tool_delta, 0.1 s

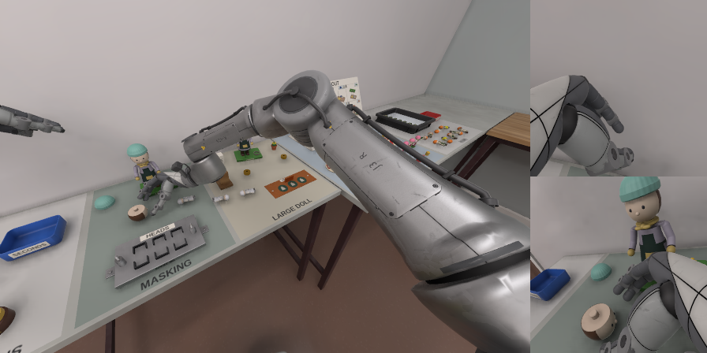R -364 425 396, -59 58 -56, -69 0 73, 67, tips 12 9 134, 26 93 135, 6 93 135, -11 44 72. L -538 193 444, 51 57 65, 79 -1 -61, 12, tips 15 -31 134, 17 -71 136, 7 -47 80, -10 -44 71. Base. Camera 463, 0 62 78, 100 0 0

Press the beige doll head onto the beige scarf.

R503500519500500500499t500500500i500500500m500499500r500500501 L500500500500500500501t500500500i500500500m500500500r500501499 B500500500
